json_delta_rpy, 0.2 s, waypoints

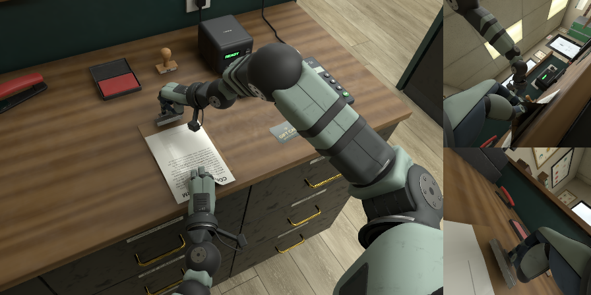R 599 -437 900, 36 -2 -93, 91 -22 36, 0, tips 18 37 68, 15 38 104, 5 37 62, -8 34 55. L 429 -270 911, 29 -78 -55, -22 51 -84, 0, tips 13 -35 104, 17 -43 106, 4 -42 104, -10 -41 102. Camera 296 184 1641, 13 -60 -79, -95 -30 6

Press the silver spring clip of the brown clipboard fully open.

{"right": {"position": {"x": -2.0, "y": 0.3, "z": -6.4}, "rotation": {"roll": 0.2, "pitch": 0.6, "yaw": 0.0}, "thumb": {"thumb_x": 0.0, "thumb_y": 0.5, "thumb_z": 0.1}, "index": {"index_x": 0.4, "index_y": -2.1, "index_z": -1.0}, "middle": {"middle_x": 0.0, "middle_y": 0.0, "middle_z": -0.1}, "ring": {"ring_x": 0.0, "ring_y": 0.0, "ring_z": -0.3}}, "left": {"position": {"x": 6.3, "y": -10.5, "z": 0.3}, "rotation": {"roll": 0.0, "pitch": 0.1, "yaw": 0.2}, "thumb": {"thumb_x": 1.1, "thumb_y": -23.9, "thumb_z": -12.0}, "index": {"index_x": -0.6, "index_y": 16.1, "index_z": -6.9}, "middle": {"middle_x": -0.4, "middle_y": 2.6, "middle_z": -2.1}, "ring": {"ring_x": 0.4, "ring_y": 2.4, "ring_z": -1.2}}}
